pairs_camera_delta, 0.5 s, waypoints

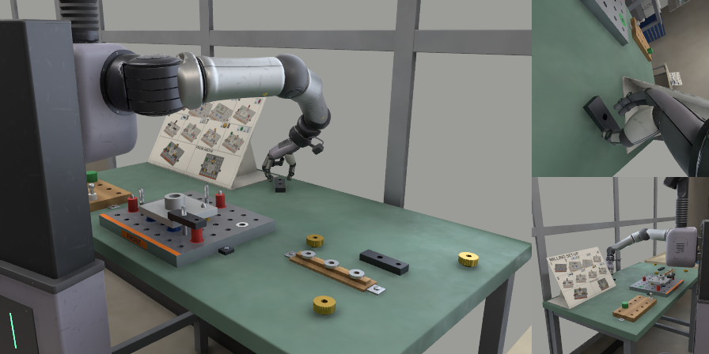R 39 -1 1387, 0 86 50, -100 0 1, 37, tips 13 15 104, 20 64 106, 5 64 106, -8 33 55. Base. Camera 421, 0 -96 -28

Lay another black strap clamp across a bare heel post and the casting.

position x=+1 y=+16 z=+6 rotation rx=+0.0 ry=+0.1 rz=+0.0 grip=-3 thumb thumb_x=+0 thumb_y=+2 thumb_z=+0 index index_x=+0 index_y=-2 index_z=+0 middle middle_x=+0 middle_y=-1 middle_z=+0 ring ring_x=+0 ring_y=+0 ring_z=+0 | base forward=+0 left=+0 turn_left=+0.0
